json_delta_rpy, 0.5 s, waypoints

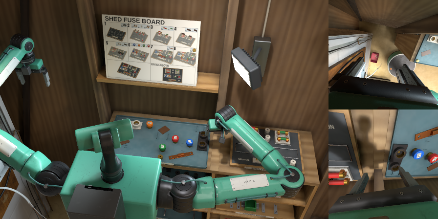R 529 -364 93, 36 13 -93, -24 97 4, 86. L 500 477 342, 0 0 -100, 0 -100 0, 110. Base. Camera -673 -312 1387, 71 12 -69, 15 -99 -2

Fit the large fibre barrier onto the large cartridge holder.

{"right": {"position": {"x": -22.3, "y": 187.6, "z": -0.5}, "rotation": {"roll": 1.3, "pitch": -4.9, "yaw": 7.9}}, "left": {"position": {"x": -0.2, "y": 0.1, "z": 0.0}, "rotation": {"roll": 0.0, "pitch": -0.1, "yaw": 0.0}}, "base": {"forward": 0.0, "left": 0.1, "turn_left": 0.0}}
